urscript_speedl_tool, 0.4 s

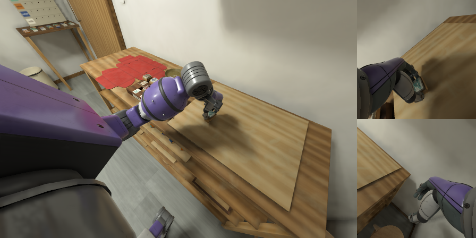R 571 279 15, 0 100 0, 52 0 86, 46, tips 15 16 124, 23 77 125, 6 77 125, -10 40 66. L 133 370 340, 0 100 0, -74 0 -68, 37, tips 15 -20 124, 24 -72 125, 6 -72 125, -10 -40 63. Base. Head 41 50. Camera 1230, 0 77 64, 100 0 0

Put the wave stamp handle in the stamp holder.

speedl(in_tool([0.000, 0.000, 0.000, 0.00, 0.00, 0.00]), a=5) # right
rq_move(131) # right
set_thumb([0.000, 0.000, 0.000]) # right
set_index([0.000, 0.000, 0.000]) # right
set_middle([0.000, 0.000, 0.000]) # right
set_ring([0.000, 0.000, 0.000]) # right
speedl(in_tool([-0.073, 0.019, -0.141, 0.00, 0.00, -0.01]), a=5) # left
rq_move(196) # left
set_thumb([0.000, 0.000, 0.000]) # left
set_index([0.000, 0.000, 0.000]) # left
set_middle([0.000, 0.000, 0.000]) # left
set_ring([0.000, -0.001, -0.007]) # left
set_base([0.000, 0.000, 0.000])
set_head([0.00, 0.00])
